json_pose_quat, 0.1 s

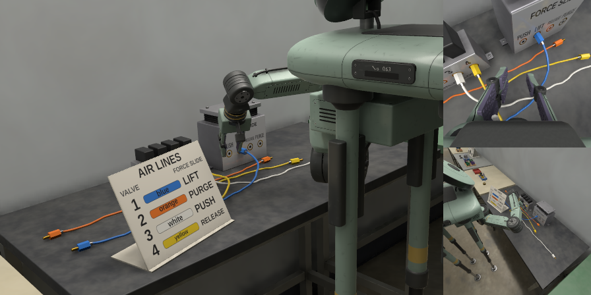R 668 -49 114, 50 -27 -82, -48 -88 -1, 36. Base. Camera -536 954 593, 75 -60 -29, -64 -77 -7
{"arm": {"position": [0.668, -0.049, 0.114], "rotation": [0.071, 0.925, -0.235, 0.291], "gripper": 0.036}, "base": [0.000, 0.000, 0.000]}

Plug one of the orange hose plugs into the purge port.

{"arm": {"position": [0.659, -0.086, 0.116], "rotation": [0.114, 0.886, -0.332, 0.302]}}
